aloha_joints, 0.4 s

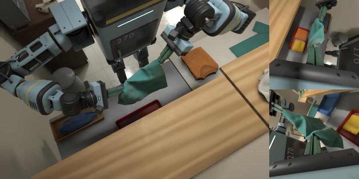R joints 88 83 -78 128 146 -50 -20, 329 -196 387, 1 91 -41, 66 -31 -68, 2. L joints 97 27 -54 121 99 -85 8, 333 -3 475, 3 -60 -80, -100 -5 0, 2. Torso joints 500. Base. Camera 610 -234 1045, -35 13 -93, 47 88 -6
[1.697, 0.474, -0.942, 2.109, 1.733, -1.476, 0.145, 0.02, 1.541, 1.457, -1.358, 2.232, 2.544, -0.868, -0.344, 0.02, 0.500, 0.000, 0.000, 0.000]

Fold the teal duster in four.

[1.861, 0.362, -1.059, 1.984, 1.809, -1.632, 0.152, 0.03, 1.560, 1.408, -1.500, 2.258, 2.492, -0.752, -0.389, 0.03, 0.500, 0.000, 0.000, 0.000]
